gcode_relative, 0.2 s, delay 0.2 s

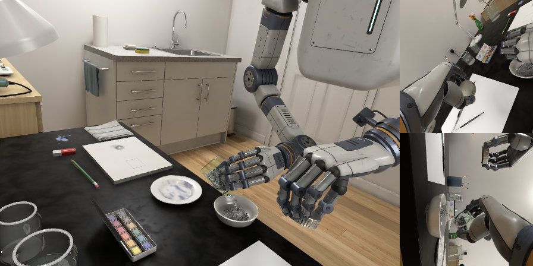R 291 -73 88, 72 -56 -41, 69 59 41, 49, tips 17 14 124, 21 76 125, 3 80 126, -12 79 121, -28 72 109. L 335 115 157, 31 -8 -95, -77 56 -30, 41, tips 15 -17 125, 21 -72 125, 4 -75 126, -12 -67 122, -28 -69 109. Camera 703 270 401, -63 -69 -36, -76 64 11

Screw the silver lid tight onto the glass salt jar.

T1 G91 G1 X0.4 Y0.4 Z5.0 A6.5 B-1.8 C-1.0 S34.3
T2 G91 G1 X0.2 Y-0.3 Z2.2 A-1.0 B0.8 C2.9 S25.5
